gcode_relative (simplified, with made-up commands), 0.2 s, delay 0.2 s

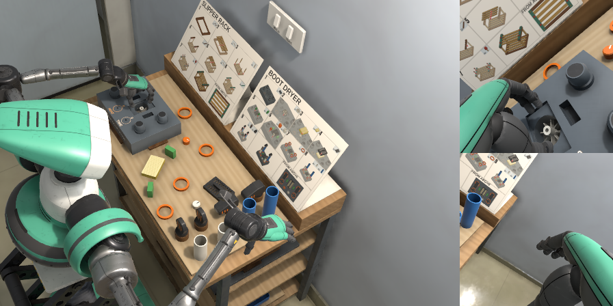R 431 -411 1105, 0 0 -100, 100 0 0, 96, tips 15 -12 123, 21 106 124, 4 106 125, -13 107 122, -28 104 102. L 468 422 879, 2 0 -100, -100 6 -2, 50, tips 15 -15 124, 24 -80 126, 6 -80 126, -10 -40 66, -22 -40 58. Base. Camera -104 -943 2378, 38 51 -77, 84 -54 5

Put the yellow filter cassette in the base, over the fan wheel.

T2 G91 G1 X-14.4 Y-45.3 Z6.5 A0.0 B0.5 C-7.9 S73.7
